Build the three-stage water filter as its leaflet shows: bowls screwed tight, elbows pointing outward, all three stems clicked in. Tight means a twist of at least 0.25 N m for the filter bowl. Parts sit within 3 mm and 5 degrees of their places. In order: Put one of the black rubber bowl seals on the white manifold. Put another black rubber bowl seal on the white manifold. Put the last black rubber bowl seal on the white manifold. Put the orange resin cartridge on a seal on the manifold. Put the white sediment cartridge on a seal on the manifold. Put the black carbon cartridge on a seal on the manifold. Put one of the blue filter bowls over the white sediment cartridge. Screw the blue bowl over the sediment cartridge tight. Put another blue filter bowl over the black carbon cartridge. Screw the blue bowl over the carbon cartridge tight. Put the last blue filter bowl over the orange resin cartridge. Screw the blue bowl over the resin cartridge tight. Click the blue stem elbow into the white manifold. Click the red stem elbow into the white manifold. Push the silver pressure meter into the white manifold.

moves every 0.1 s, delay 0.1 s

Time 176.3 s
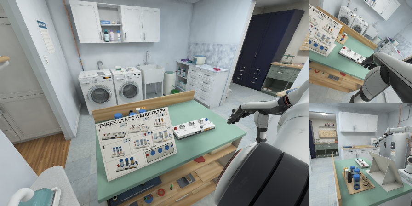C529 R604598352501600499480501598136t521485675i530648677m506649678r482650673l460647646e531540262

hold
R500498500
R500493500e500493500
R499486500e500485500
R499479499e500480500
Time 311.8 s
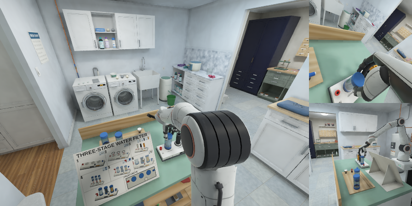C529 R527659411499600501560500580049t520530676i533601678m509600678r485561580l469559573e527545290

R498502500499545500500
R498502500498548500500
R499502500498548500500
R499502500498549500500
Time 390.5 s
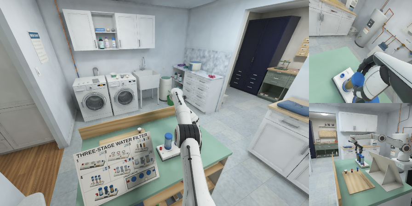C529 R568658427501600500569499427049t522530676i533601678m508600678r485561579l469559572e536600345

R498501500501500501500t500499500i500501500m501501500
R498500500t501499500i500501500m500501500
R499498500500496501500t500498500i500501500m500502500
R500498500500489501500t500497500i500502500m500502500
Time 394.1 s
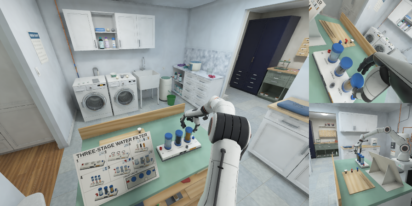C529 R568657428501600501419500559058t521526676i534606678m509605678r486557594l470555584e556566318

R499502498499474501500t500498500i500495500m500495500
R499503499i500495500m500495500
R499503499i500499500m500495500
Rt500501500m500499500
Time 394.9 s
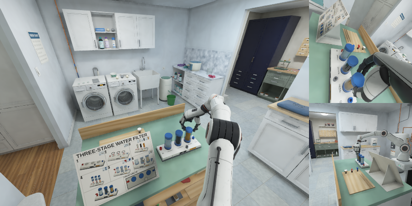C529 R568659427500600500405500532050t521528676i534600678m509599678r486557591l470555582e560579328

R499499499500527500500t502516498i499491499m500491498r500500496l501501496
R500499498500536500500m500492498r500501496
R500499498500540500500r500501496l501501497
R499499498501541499500r500501496l500501497
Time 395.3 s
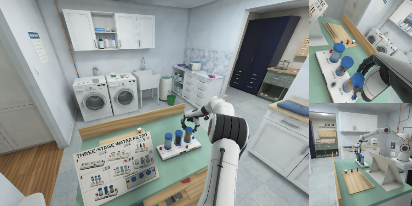C529 R568659428499600499432500573049t521528677i534599678m509598678r486557586l470557577e556565317

R499499498501539499500
R499499498501532499500r499501496l500501497
R499499498501526499500
R498500498500524499500
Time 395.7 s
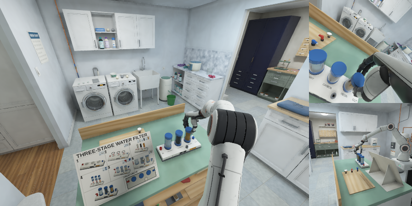C529 R568659428499600499471500596049t520528677i534599678m509598678r486558582l470558574e550557309

R498500498500524499500r500502499l500501499
R498500498500522498500
R498500498500519498500
R498500498500518499500t503516497i499492498r499502499
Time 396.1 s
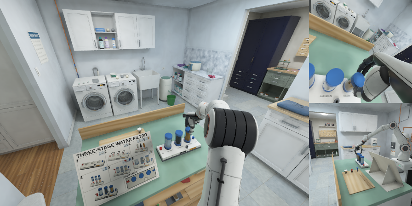C529 R568659428499600500505500600049t520528677i534599678m509598678r486560580l469559573e545553304

R498500498500518500500
R497500498499518499500
R497500498499518499500
R497500498499519499500
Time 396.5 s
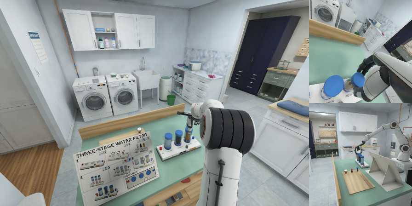C529 R568659427499600500535500594049t520529676i534599678m509599678r485561580l469559572e541551303

R497500498499520499500
R497500499499521499500
R497500499499521500500t505515497
R497500499500522500500
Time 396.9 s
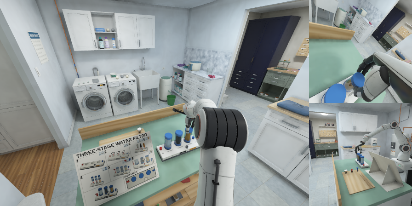C529 R568659427499600500559500581049t520529676i534600678m509599678r485561580l469559572e539552304

R497501499499530499500
R497501499499539499500
R496501500499534500500
R496500500499516500500
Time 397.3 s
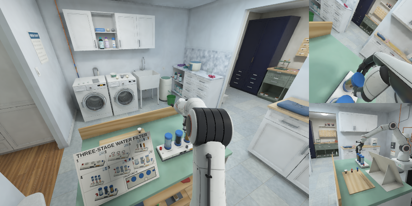C529 R569659427500600501592500540049t521529676i534600678m509599678r485561580l469559572e535557312

hold
R497501500499500500500
hold
R498500501t505524495i498487497m499488496
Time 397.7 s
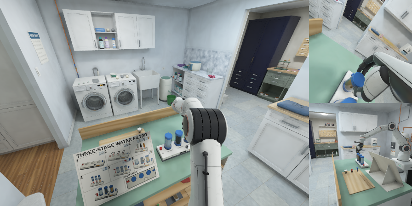C529 R569659427501600501593499537049t521529676i534600678m509599678r485561580l469559572e534558314

R502500502t505529494i498485497m499486496
R505500503t505530493i498484496m500485495
R507500504t505531493m500486496
R509500505m500488497
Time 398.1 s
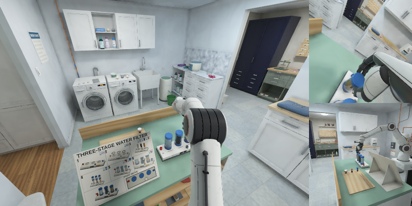C529 R570659428500600500593500537048t521526677i533596677m508595677r485561580l469559572e535558315

R511500506t506534492i499489497m500490497
R512500506t503536492i499490497m500490496
R514500507
R516500507
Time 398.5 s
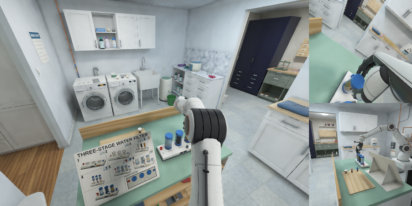C529 R572659429499600499593501537049t520521677i533591676m508590676r485561580l469559572e536559316

R518499507i499494499
R519499507
R518500507
R514500504
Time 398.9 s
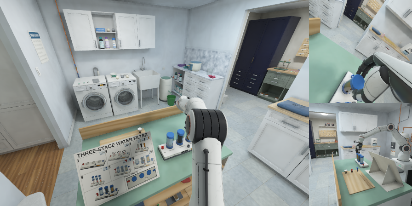C529 R576659431498600499593502537049t519519677i533589676m508589675r485561580l469559572e538560317

hold
R508500501
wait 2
R511500502
R515500504
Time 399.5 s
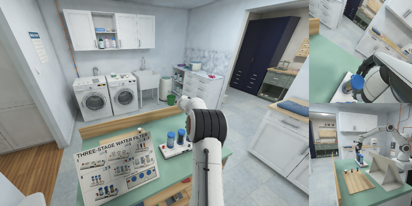C529 R577659431499600500593501537049t519519677i533590676m508589675r485561580l469559572e538561318

R518500505
R519500505
R517500504m501496499
hold
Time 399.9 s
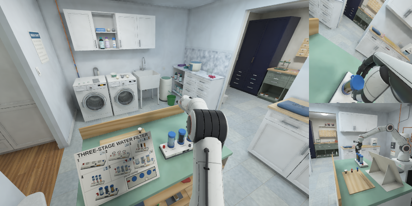C529 R579659432498600500593502537049t519518677i533588676m508588674r485561580l469559572e540562319

R508500501
hold
Rt504539493i499496499m500496498
R504500500t503535494i500497499m500497499
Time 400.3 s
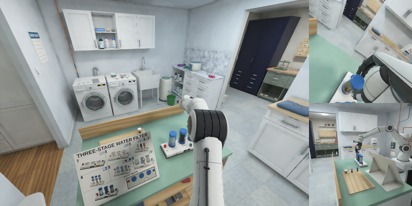C529 R580659433499600500593501537049t520519677i533589676m509589675r485561580l469559572e540562319

R501500499t503533495i500498499m500498499
R499500498t503530495i500498499m500498499
R497501497t503527496
R495501497t502524496i499495499m500495498
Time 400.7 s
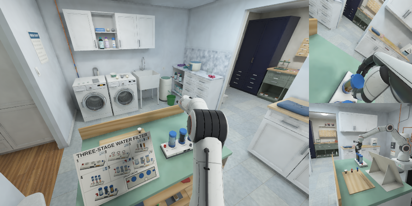C529 R579659432500600500593500537049t520523677i534594677m509593676r485561580l469559572e538561318

R494501497t502521497m500493498
hold
Rt501518497
R497501498
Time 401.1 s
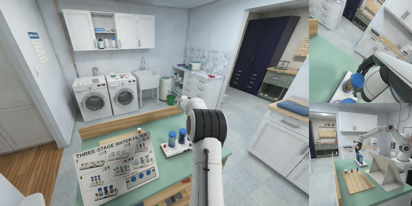C529 R578659432501600501593499537049t521527677i534597678m509597677r485561580l469559572e537561317

hold
R497501498499503501500t502517498
R497501498499517501500
R496502498499533501500
R496502499499539501500
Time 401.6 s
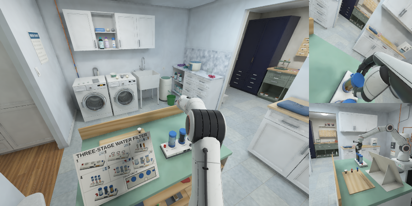C529 R578659432501600500596499527049t521527677i534597678m509597677r485561580l469559572e537563320

R496502499499539501500
R497502499499534501500
R497502499499527501500
R497502500499521501500
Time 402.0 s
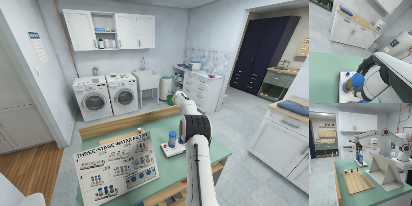C529 R578659431501600501594499466049t520527677i534597678m509597677r485561580l469559572e537582336

R497502500499518501500
R497502500499517501500
R497502500500515502500t502510498i499494498m500493498
R497502500500508502500t500502500i500498500m500498500
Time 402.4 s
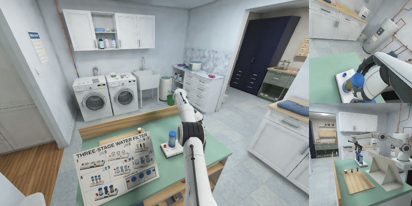C529 R578659431501600500582499442049t519527677i534598678m509598677r485561580l469559572e538598344

R497502500500501501500t500499500i500501500m500500499
R497500500500498501500t501498500i500501500m500501500
R497498499500495501500t501498500i500501500m500501500
R498498499500488501500t500497500i500501500m500501500
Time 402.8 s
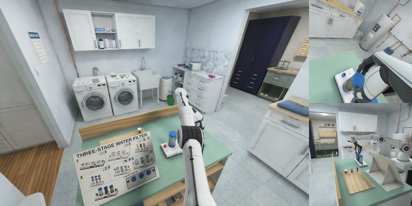C529 R577658431501600500580499440053t519526677i534600678m509600677r485561580l469559572e538599344

R498498499501482501500t500495500i499508500m500508500r500499502l500499502
R499498499501480500500t501498500i499508500m500509500r500499505l500500505
R499498499501480500500t501501500r500498505l500498506
R499497499501477500500t501502500i500501500m500501500r500498509l502496506
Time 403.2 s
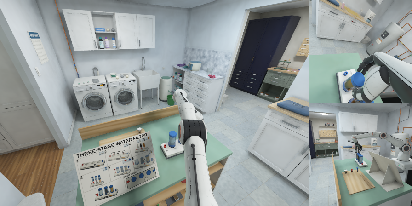C529 R577659431500600499593500463065t520522677i534608678m509609677r485560583l468559576e537581335

R499497499501470500500t501502500l502497505
R499496499501463500500r500501505l501498504
R500496499502460500500r500500503
R500496498502459500500l500500502
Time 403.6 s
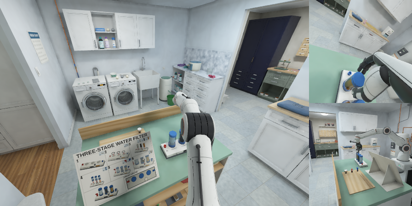C529 R577658431500600499600500504063t521524677i534608678m509608677r486558591l470555582e536569326

R500497498502459500500r500499502l501501502
R500497499502461500500r500499502
R500497499502465501500
R500497498502469501500
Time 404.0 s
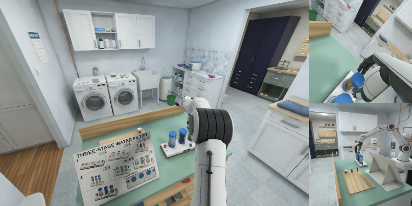C529 R577658431501600499576500565063t521524677i534608678m509608677r486557594l470556584e540556311

R501497498502474501500
R501497499501479501500
R501498499501481500500
R500498499501481500500
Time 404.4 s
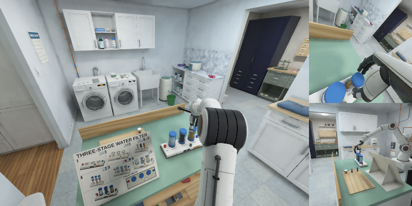C529 R577658431500600499547501588063t521524677i534608678m509608677r486557594l470556584e543554307

R500498499501481501500
R501498499501481501500
R501499499501481501500
R501498499501480501500
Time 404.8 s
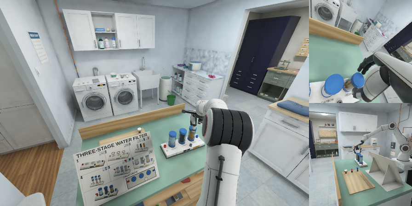C529 R577658431501600499519501598063t521524677i534608678m509608677r486557594l470556585e546555307

R500498499501480501500
R500498499501480501500
R499499499501476501500
R500499499500473501500
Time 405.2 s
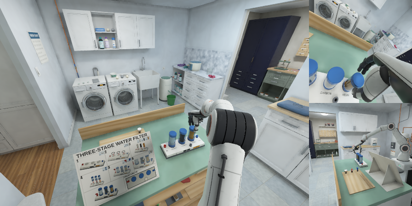C529 R577658431501600500493500600063t521524677i534608678m509608677r486557594l470556585e549556309

R500498500500471501500
R500499499500467502500
R500500499500462502500
R501500499500461501500t500505500i500495500m500496501
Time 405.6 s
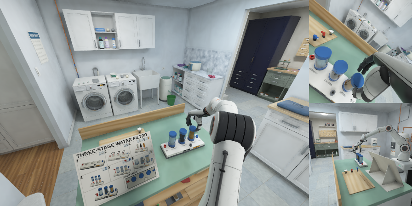C529 R577658431501600500451501587063t521524677i534608678m509608677r486557594l470556585e556563315

R499500499500465501500
R499500498500468501500t500505500i500495500m500495500
R500500498499472501500t500500499i500495500m500494500
R500502499499483501500t500499500i500495500m500494500
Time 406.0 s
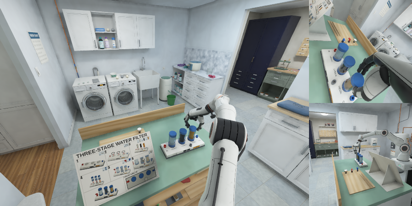C529 R577658431501600501411501545053t521529677i534603678m509603678r486557594l470556585e564583329

R499504499t500500499i500499500m500499500
R499503498499500501500t500507499i500498499m500499499r500500499l500500499
Rt501514498i499496499m500497498r500500496l500500496
R500501498t502518498i499493499m500494498l501500496
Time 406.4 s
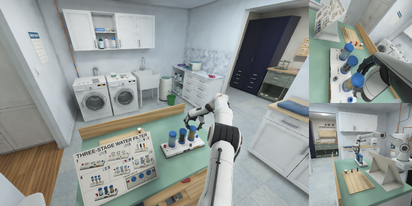C529 R577659431500600501407500536051t521529676i534601678m509601678r486557593l470556584e565587331

Ri499493499r500500496l501501496
R499500498499501500500t502516497i499491498m500492498r500500496l501501496
R499501499499511500500r500500496
R499501499500523500500r500501496l500501497
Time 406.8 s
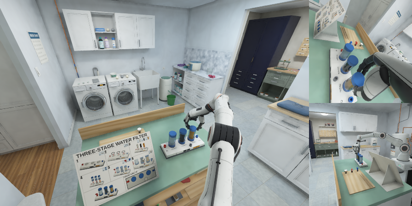C529 R577659431500600500407500537049t521531676i534602678m509601678r486557588l470557579e565587331

R499500498501529500500i499492499r500501496l500501497
R499500498501533500500
R499500499501538500500r500501496l500501497
R499500499501538499500
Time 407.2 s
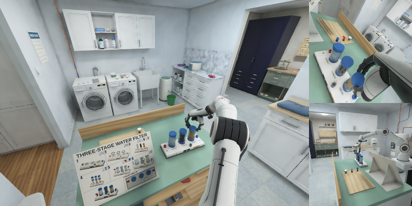C529 R577659431499600499434500576049t521530676i534601678m509600677r486558583l470558575e559568319

R499500498501536499500
R499501498501534499500m500494498r499502498l500501499
R499501498500529499500
R499501499500524499500
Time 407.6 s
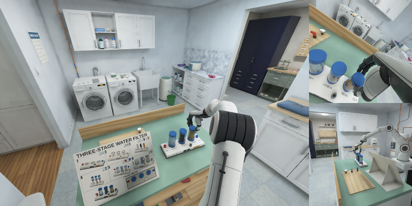C529 R577659431499600499477500597049t521530676i534601678m509600677r486559581l469559573e553559312

R499501499500521498500r500502499
R499501499500520498500
R499501499500520499500
R498501499500519499500
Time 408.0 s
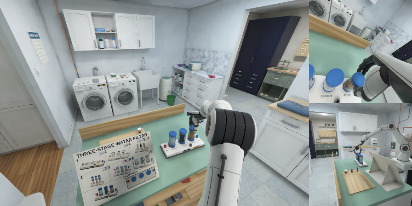C529 R577659431499600500510500599049t521530676i534601678m509600677r486561579l469560572e548556308

R498501499500519499500
R498501499499519499500
R499501499499519499500
R499502499499519499500
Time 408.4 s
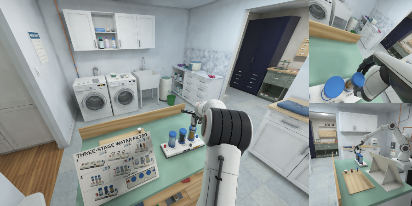C529 R577659431499600500542500591049t520530676i534601678m509601677r486561579l469560572e543554307

R499502499499521499500t504517497
R499502499499523499500
R499502499499523499500
R499502499499523499500
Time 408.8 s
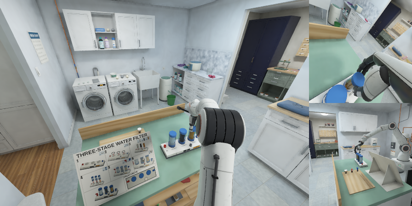C529 R577659431499600500565500576049t521530676i534601678m509601677r486561579l469560572e541555309

R498502499499523499500
R499502499499523499500
R499502499499523500500
R499502499499523500500
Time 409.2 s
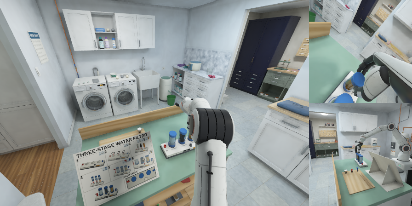C529 R577659431500600501587500549049t520530676i534601678m509601677r486561579l469560572e538558314

R499502499499523500500t507516497
R499502498498524500500
R500499499500494500500t512516498m499491499
hold
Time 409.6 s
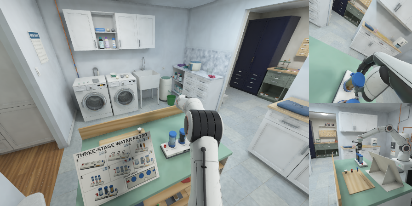C529 R577659431500600501598500519048t515531676i535600678m509602677r486561579l469560572e537563319

hold
R499499501
hold
R499499500501502500500t506519496i498490497m500492497
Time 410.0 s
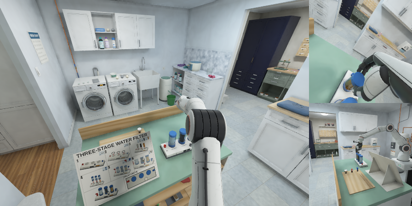C529 R577659431500600501595500532049t521530676i534601678m509600678r486561579l469560572e537561318

R499499500500506500500t506520496
R499499501500510500500i498490498
R499499500500511500500
R499499500500510500500t510520496
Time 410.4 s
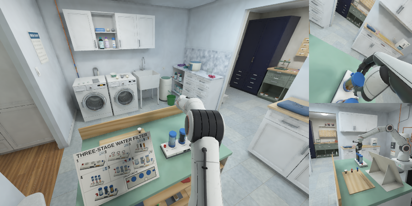C529 R577659431500600501597500525049t519531676i534600678m509601678r486561579l469560572e537563320

hold
Rt513520496m499490497
hold
hold
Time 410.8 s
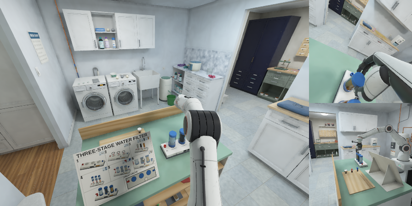C529 R577659432500600501598499518049t517531676i534600678m508601678r486561579l469560572e537564322

Rt510513498i498494498m500494498
Rt502503500i500499500m500498500
Rt500499500i500501500m500501500
Rt500499500i500501500m500501500
Rt501498500i500502500m500502500
Rt501498500i500503500m500502500
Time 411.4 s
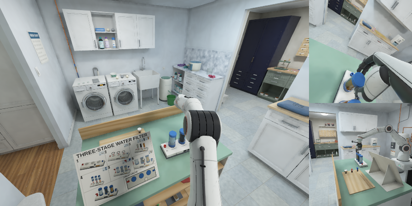C529 R577659432500600501599500517052t516529676i535602678m509603678r486561579l469560572e537565322

Rt502495500i499506500m500505500r500499502l500499502
Rt503496500r500495505l501497507
Rt504498500r500499507l501498505
Rr500499505l501498507
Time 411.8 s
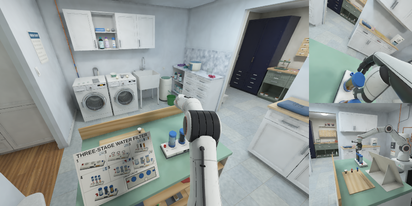C529 R577659432500600501599500516062t519525676i534608678m509608678r486558584l469557578e537565322

Rr500502506l501499506
Rl501498504
Rt501500501r500500503l500500502
Rr500499502l500500502
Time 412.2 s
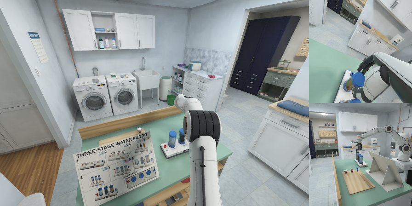C529 R577659432500600501599500516062t521525677i534608678m509609678r486559590l469556583e537565322

Rr500499502
Rr500499502
Rr500499502l501500500
R500496499
R500489499
R500483498
R500482498
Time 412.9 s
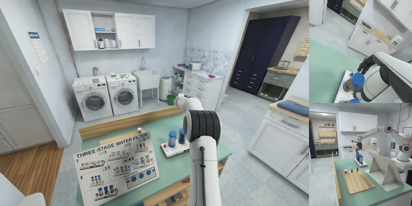C529 R577657432500600501599500516062t521525677i534608678m509609678r486557593l470556585e537564321

R500485499
R500491499
hold
hold
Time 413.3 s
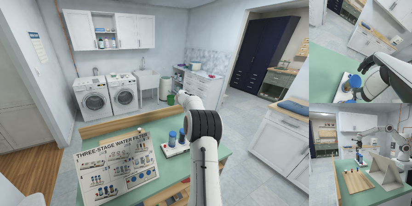C529 R577651431500600501599500516062t521525677i534608678m509609678r486557593l470556585e536563320

hold
Rt500498500i499503501m500497499
Rt500488502i497515503m499479488
Rt500474501i494524502m498464467
Rt501468499i493531498m500460442
Rt501474497i492521497m502476443
